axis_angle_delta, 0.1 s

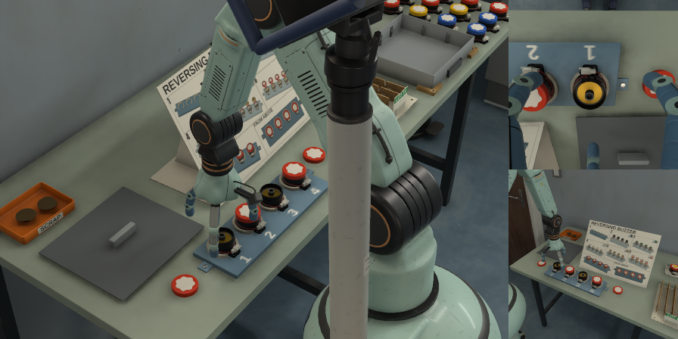R 372 -46 877, 0 0 -100, 49 87 0, 133, tips 0 -75 147, 64 37 147, -65 38 147. Base. Camera -401 899 1996, 46 -63 -62, -81 -59 1

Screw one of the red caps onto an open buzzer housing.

position: -0.2 3.4 1.0; rotation: -0.06 -0.05 1.00 4.1; gripper: 11.7; thumb: 0.0 0.8 0.0; index: -0.9 -0.5 0.0; middle: 0.9 -0.5 0.0
